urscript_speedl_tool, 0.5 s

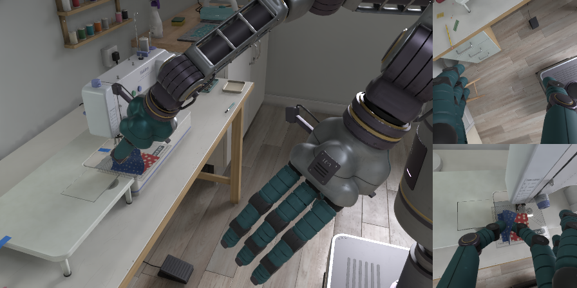R -251 577 875, -50 78 37, 47 -11 87, 0, tips 0 -11 233, 37 145 221, 0 16 236, -37 145 221. L 130 486 493, -36 92 13, 70 18 70, 202, tips 0 120 232, 37 -117 235, 0 -116 235, -37 -117 234. Camera 1472, 0 53 85, 100 0 0

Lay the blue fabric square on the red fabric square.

speedl(in_tool([-0.036, 0.076, 0.055, 0.00, 0.00, 0.00]), a=5) # right
rq_move(255) # right
set_thumb([0.000, 0.000, 0.000]) # right
set_index([0.000, 0.000, 0.000]) # right
set_middle([0.000, 0.000, 0.000]) # right
set_ring([0.000, 0.000, 0.000]) # right
speedl(in_tool([0.001, 0.000, 0.000, 0.00, 0.00, 0.00]), a=5) # left
rq_move(0) # left
set_thumb([0.000, 0.000, 0.000]) # left
set_index([0.000, 0.000, 0.000]) # left
set_middle([0.000, 0.000, 0.000]) # left
set_ring([0.000, 0.000, 0.000]) # left
